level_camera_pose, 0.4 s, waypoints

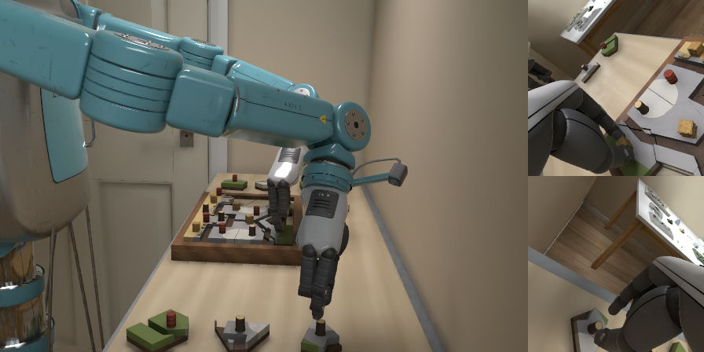R 77 307 600, -1 100 0, -34 0 -94, 11, tips 15 28 125, 15 66 125, 6 43 74. L 36 310 909, -1 100 -1, 27 1 96, 0, tips 15 -37 125, 15 -60 126, 6 -44 70. Base. Camera 377, 0 24 97, 100 -2 0
R519577400499600500466500406011t500500500i500500500m500500500 L509578477499600499527501596000t500500500i500500500m500500500 B500500500

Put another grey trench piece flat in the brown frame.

R519577400500600500467500406011t500499500i500500501 L509578476499600499527501596000t500496499i500504499
